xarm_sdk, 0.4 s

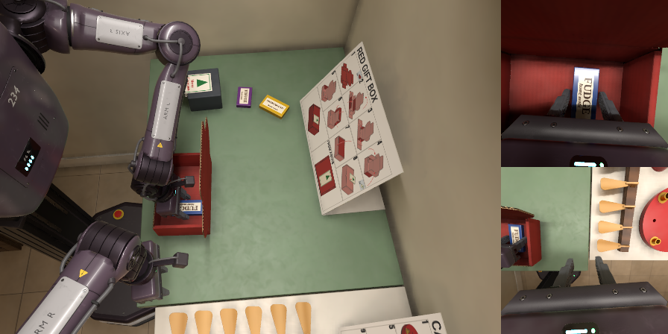R 368 -190 201, 13 -1 -99, 28 -96 5, 40. L 345 54 21, 31 4 -95, 12 -99 -1, 53. Base. Camera 582 -316 1055, -5 45 -89, 99 10 0
right.set_servo_cartesian([368.2, -190.3, 201.5, 177.4, -7.1, 16.7])
right.set_gripper_position(307)
left.set_servo_cartesian([345.5, 53.8, 20.6, -179.6, -18.1, 6.6])
left.set_gripper_position(411)
base.move(0.0, 0.0, 0.0)

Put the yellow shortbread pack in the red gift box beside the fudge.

right.set_servo_cartesian([368.4, -190.3, 201.4, 177.4, -7.1, 16.7])
left.set_servo_cartesian([343.6, 70.3, 117.6, -180.0, -18.4, 6.4])
left.set_gripper_position(434)
